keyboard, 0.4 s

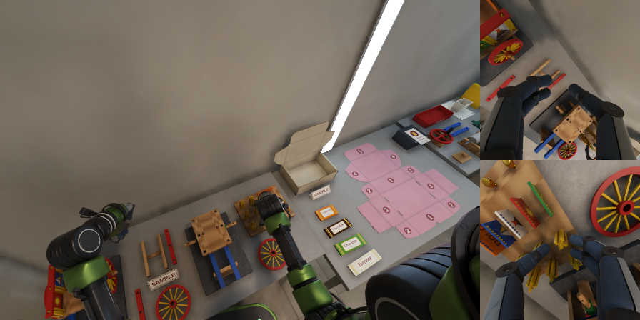R 100 886 396, 0 100 0, -4 0 -100, 29, tips 0 -24 146, 12 23 147, -12 22 147. L -364 672 277, -19 94 30, 34 -22 91, 26, tips 0 22 145, 12 -20 146, -12 -21 146. Base. Head -10 51. Camera 1793, 0 78 62, 100 0 0

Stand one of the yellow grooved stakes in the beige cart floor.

R> f9 w1 x8 thumb 0 2 -1 index 0 -2 -1 middle 0 -2 -1 L> x1
